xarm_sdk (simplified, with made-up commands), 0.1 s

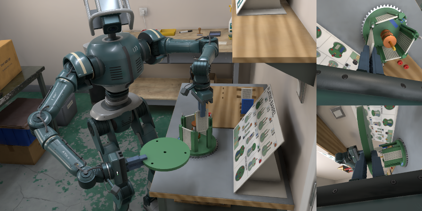R 565 -239 185, 27 96 -2, -1 -2 -100, 12. L 523 101 213, 0 0 -100, -94 34 0, 3. Base. Camera 1310 -680 905, -71 50 -50, 62 78 -8
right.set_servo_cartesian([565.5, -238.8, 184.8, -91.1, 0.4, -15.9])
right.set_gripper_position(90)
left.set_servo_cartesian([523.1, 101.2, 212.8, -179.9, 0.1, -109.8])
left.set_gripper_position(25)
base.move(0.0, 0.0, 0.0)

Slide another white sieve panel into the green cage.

right.set_servo_cartesian([565.3, -238.7, 185.8, -90.6, 0.3, -15.9])
right.set_gripper_position(3)
left.set_servo_cartesian([523.1, 101.2, 191.3, -179.9, 0.2, -109.8])
left.set_gripper_position(2)
